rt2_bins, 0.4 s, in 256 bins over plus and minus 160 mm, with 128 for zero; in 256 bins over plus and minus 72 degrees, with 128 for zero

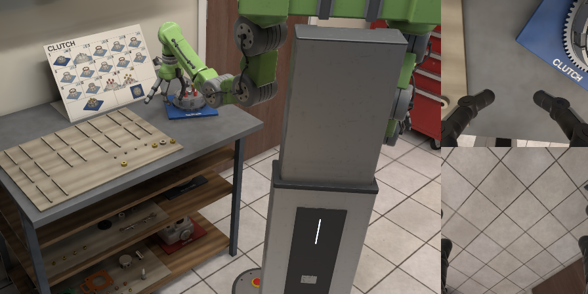R 349 -296 85, 0 0 -100, 0 100 0, 126, tips 18 -74 147, 18 74 147, -18 74 147, -18 -74 147. L 416 500 109, 1 0 -100, 76 -64 1, 126, tips 18 102 130, 18 -104 128, -18 -28 146, -18 28 147. Base. Camera -1206 246 976, 83 3 -55, 6 -100 3

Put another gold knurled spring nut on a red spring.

0 128 128 128 128 128 128 0 128 128 128 128 128 128 128 128 128 128 128 128 59 147 117 128 128 171 0 128 128 128 128 128 128 128 128 128 128 128 128 128 128 128
